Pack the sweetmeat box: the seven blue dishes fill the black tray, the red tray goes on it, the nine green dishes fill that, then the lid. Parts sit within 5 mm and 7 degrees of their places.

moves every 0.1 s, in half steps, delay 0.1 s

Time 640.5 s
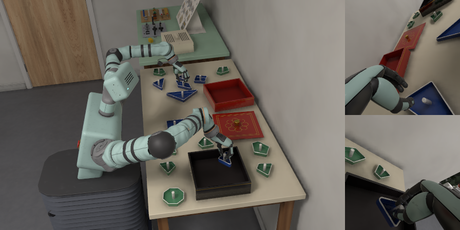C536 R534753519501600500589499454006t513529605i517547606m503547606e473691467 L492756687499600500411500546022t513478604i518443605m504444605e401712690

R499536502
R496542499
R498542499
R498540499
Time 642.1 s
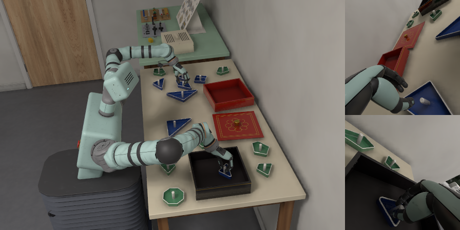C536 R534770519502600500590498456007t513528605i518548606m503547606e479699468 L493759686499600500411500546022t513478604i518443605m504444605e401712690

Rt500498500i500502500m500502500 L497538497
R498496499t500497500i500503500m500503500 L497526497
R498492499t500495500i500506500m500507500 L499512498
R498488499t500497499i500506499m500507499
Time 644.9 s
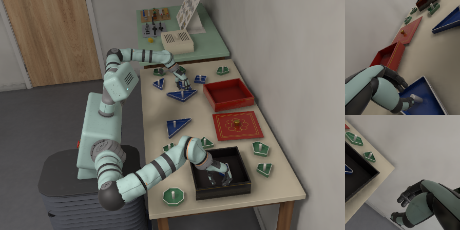C536 R521738467500600500600500499022t512522604i518557605m504557605e434709431 L492769686500600500411500546022t513478604i518443605m504444605e401712690

L498534499t500498500i500502500m500502500
L498524499t500496500i500504500m500504500
L498512499i500504500m500504500
Lt500497500i500504500m500505500
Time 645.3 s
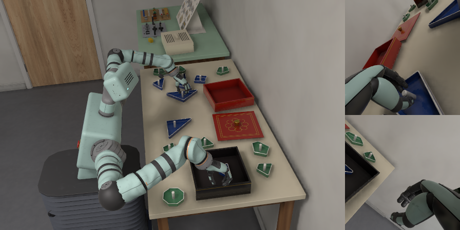C536 R521738467500600500600500499022t512522604i518557605m504557605e434709431 L492776686500600500411500546017t513476604i518446605m504446605e403713690

L498498501t500497500i500504500m500505500
Li500505500m500505500
Lt500497500i500505500m500505500
Lt500502500i500505500m500505500
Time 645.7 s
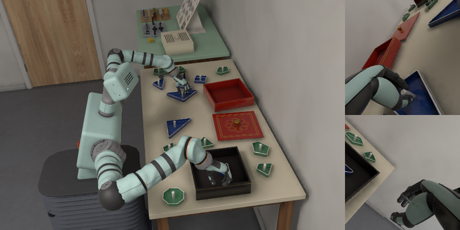C536 R521738467500600500600500499022t512522604i518557605m504557605e434709431 L492776686500600500411500546009t513473604i518451605m504452605e403713690

Li500502500m500505500
Lt500498499m500500499
Lt500492498i500503498m500500499
Lt500491498
hold
L498494499t500494499m500502499
L498478499i499504499
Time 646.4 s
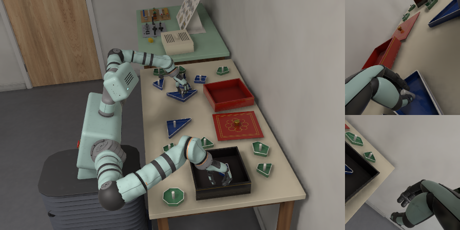C536 R521738467500600500600500499022t512522604i518557605m504557605e434709431 L492776687500600500411500546006t513472604i518453605m503454605e403713690

L499458496
L499438496500502500500
L500426492
L502436472t501493498m500503499
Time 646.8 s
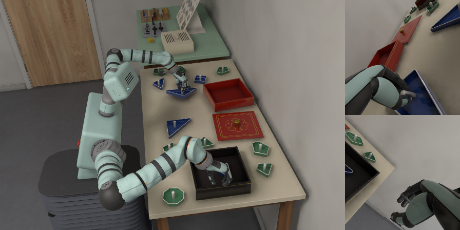C536 R521738467500600500600500499022t512522604i518557605m504557605e434709431 L492768686500600500411500546006t513472604i518453605m503454605e401712690

L507456446t501492497i500505498
L515468416
L521474394m501503498
L525476384499500498500
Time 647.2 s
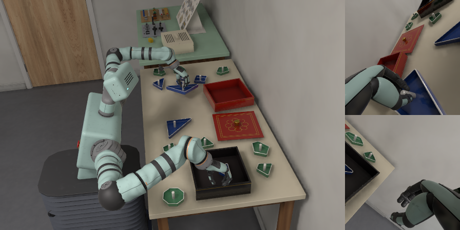C536 R521738467500600500600500499022t512522604i518557605m504557605e434709431 L495758675500600500411500546005t513471604i518453605m503454605e402711690

L529478383
L535478384
L539480384e589486484
L539484384e593482477
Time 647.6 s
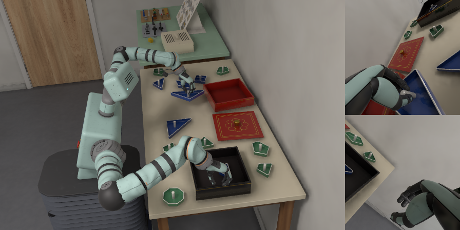C536 R521738467500600500600500499022t512522604i518557605m504557605e434709431 L501755653500600500411500546005t513471604i518454605m504454605e414710690

L536486381e597480468
L527490380499498498500e595480460
L519490380e590480453
L510492378e586478446
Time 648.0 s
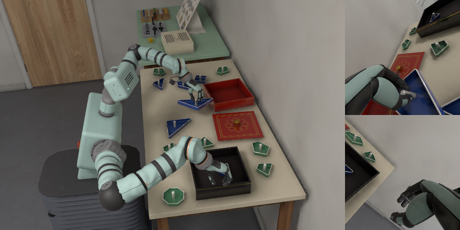C536 R521738467499600500600501499022t512522604i518557605m504557605e434709431 L510752627500600500411500546005t513471604i518454605m504454605e434705683

L504492378e585476434
L500494379
L500496377
L504494378
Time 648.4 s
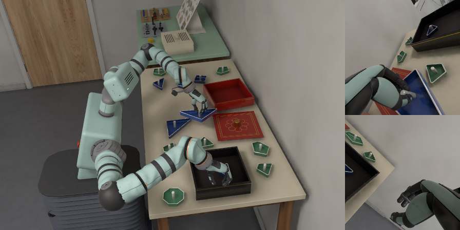C536 R521738467500600500600500499022t512522604i518557605m504557605e434709431 L513751596501600501411500545005t513471604i518454605m504454605e452700670

L511496380
L515498381e560490393
L517500380e551492387
L520502382
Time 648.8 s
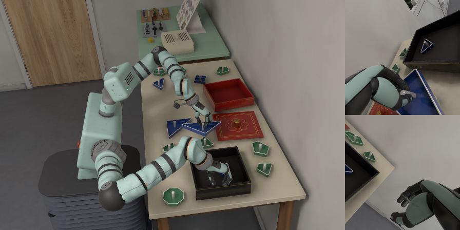C536 R521738467499600500600501499022t512522604i518557605m504557605e434709431 L515751569500600501411500545005t513471604i518454605m504454605e467696648

L520502384498498499500
L519502394
L517504408499500498500
L513506432
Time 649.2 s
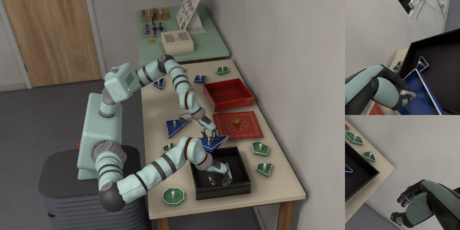C536 R521738466500600500600500499022t512522604i518557605m504557605e434709431 L520752543500600500411500545005t513471604i518454605m504454605e475697624

L507504454
L504500478
hold
hold
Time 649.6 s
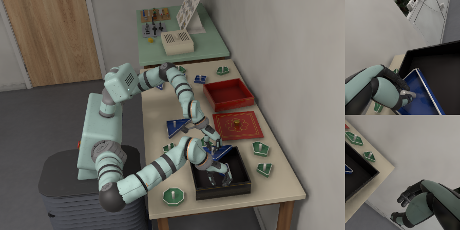C536 R521738466500600500600500499022t512522604i518557605m504557605e435709431 L523754531500600501411500545005t513471604i518454605m504454605e477700612

hold
hold
hold
L497496505
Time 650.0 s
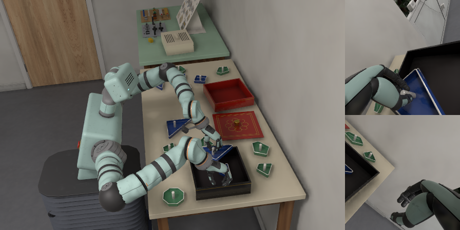C536 R521738467500600500600500499022t512522604i518557605m504557605e434709431 L523754531501600500411500545005t513471604i518454605m504454605e477700612

hold
hold
hold
L499498502504500499500
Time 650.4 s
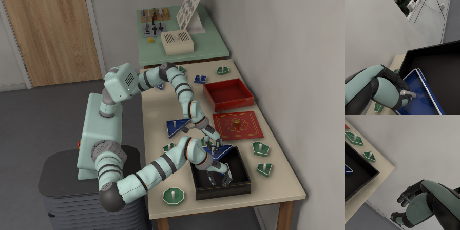C536 R521738467500600500600500499022t512522604i518557605m504557605e434709431 L523754532501600500411500545005t513471604i518454605m504454605e477700612

L499498502508500498500
L499500502511500495500
L499502502513498494500
L499506502511498495500
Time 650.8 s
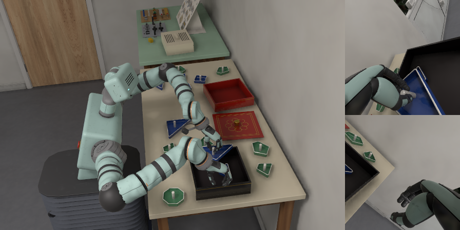C536 R521738467500600500600500499022t512522604i518557605m504557605e434709431 L523755532502600506411500545005t513471604i518454605m504454605e476699610

L498514501510500497500
L496532501
L497546503
L499550504e509526495
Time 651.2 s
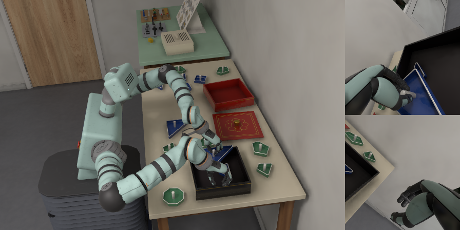C536 R521738467500600500600500499022t512522604i518557605m504557605e435709431 L523759532504599512410498544005t513471604i518454605m504454605e476701607

L502544506e508524498
L504532507e508524500
L504522507e508522498
L504510505e503512497
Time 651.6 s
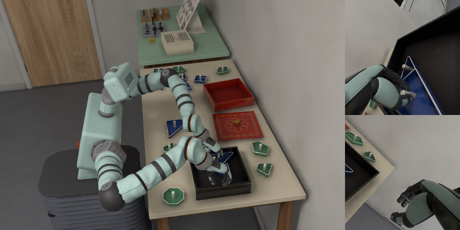C536 R521738467500600500600500499022t512522604i518557605m504557605e434709431 L524770533504599512410498544005t513471604i518454605m504454605e478705607

hold
L497498503
hold
R499496502 Lt501494499i499503499
